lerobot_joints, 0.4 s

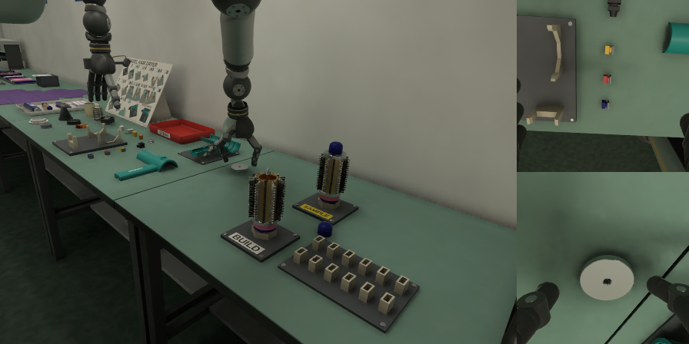R joints 74 -2 -114 49 -51 -2 25, 621 26 42, 16 10 -98, -51 86 1, 74, tips 0 -47 145, 23 102 129, 0 45 147, -23 102 130. L joints -46 120 9 115 -45 3 -139, 402 438 182, 0 0 -100, 0 -100 0, 126, tips 0 76 145, 23 -74 147, 0 -74 147, -23 -74 147. Torso joints 825. Base. Camera -48 -697 404, 67 64 -38, 70 -71 4
{"right_j1.pos": 73.8, "right_j2.pos": -2.3, "right_j3.pos": -114.2, "right_j4.pos": 49.0, "right_j5.pos": -51.4, "right_j6.pos": -2.1, "right_j7.pos": 25.1, "right_grip.pos": 58, "right_thumb_x.pos": 0.0, "right_thumb_y.pos": -46.6, "right_thumb_z.pos": 145.3, "right_index_x.pos": 23.0, "right_index_y.pos": 102.4, "right_index_z.pos": 129.4, "right_middle_x.pos": 0.0, "right_middle_y.pos": 44.7, "right_middle_z.pos": 146.8, "right_ring_x.pos": -23.0, "right_ring_y.pos": 102.3, "right_ring_z.pos": 129.5, "left_j1.pos": -46.0, "left_j2.pos": 120.0, "left_j3.pos": 9.1, "left_j4.pos": 115.5, "left_j5.pos": -45.1, "left_j6.pos": 2.8, "left_j7.pos": -138.5, "left_grip.pos": 100, "left_thumb_x.pos": 0.0, "left_thumb_y.pos": 75.8, "left_thumb_z.pos": 144.9, "left_index_x.pos": 23.0, "left_index_y.pos": -74.1, "left_index_z.pos": 146.5, "left_middle_x.pos": 0.0, "left_middle_y.pos": -74.1, "left_middle_z.pos": 146.5, "left_ring_x.pos": -23.0, "left_ring_y.pos": -74.1, "left_ring_z.pos": 146.5, "t1.pos": 824.9, "forward.pos": 0.0, "left.pos": 0.0, "turn_left.pos": 0.0}

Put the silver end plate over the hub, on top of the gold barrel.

{"right_j1.pos": 72.3, "right_j2.pos": -4.9, "right_j3.pos": -114.8, "right_j4.pos": 44.0, "right_j5.pos": -50.9, "right_j6.pos": -0.7, "right_j7.pos": 24.1, "right_grip.pos": 55, "right_thumb_x.pos": 0.0, "right_thumb_y.pos": -43.6, "right_thumb_z.pos": 145.3, "right_index_x.pos": 23.0, "right_index_y.pos": 101.7, "right_index_z.pos": 130.2, "right_middle_x.pos": 0.0, "right_middle_y.pos": 41.2, "right_middle_z.pos": 146.8, "right_ring_x.pos": -23.0, "right_ring_y.pos": 102.7, "right_ring_z.pos": 129.1, "left_j1.pos": -46.0, "left_j2.pos": 119.9, "left_j3.pos": 9.1, "left_j4.pos": 115.4, "left_j5.pos": -45.0, "left_j6.pos": 2.8, "left_j7.pos": -138.6, "left_grip.pos": 100, "left_thumb_x.pos": 0.0, "left_thumb_y.pos": 75.8, "left_thumb_z.pos": 144.9, "left_index_x.pos": 23.0, "left_index_y.pos": -74.1, "left_index_z.pos": 146.5, "left_middle_x.pos": 0.0, "left_middle_y.pos": -74.1, "left_middle_z.pos": 146.5, "left_ring_x.pos": -23.0, "left_ring_y.pos": -74.1, "left_ring_z.pos": 146.5, "t1.pos": 824.9, "forward.pos": 0.0, "left.pos": 0.1, "turn_left.pos": 0.0}
